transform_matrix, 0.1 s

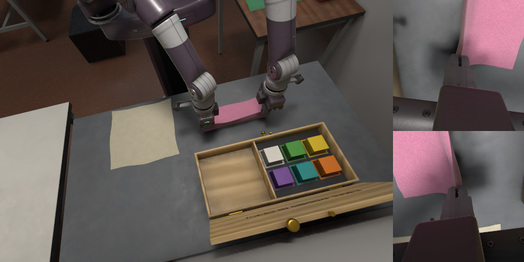R 479 73 833, -1 -1 -100, 100 -4 -1, 2. L 480 305 832, -1 0 -100, -100 4 1, 2. Base. Camera 837 27 1475, -47 1 -88, 21 97 -10
right matrix: 0.037 0.999 -0.013 0.479 0.999 -0.038 -0.012 0.073 -0.013 -0.012 -1.000 0.833; gripper: 0.002
left matrix: -0.042 -0.999 -0.008 0.480 -0.999 0.042 0.002 0.305 -0.002 0.008 -1.000 0.832; gripper: 0.002
base: 0.000 0.000 0.000

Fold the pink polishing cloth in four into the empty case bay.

right matrix: 0.037 0.999 -0.004 0.499 0.999 -0.037 -0.009 0.073 -0.010 -0.003 -1.000 0.813; gripper: 0.000
left matrix: -0.040 -0.999 -0.001 0.499 -0.999 0.040 0.004 0.303 -0.004 0.001 -1.000 0.813; gripper: 0.000
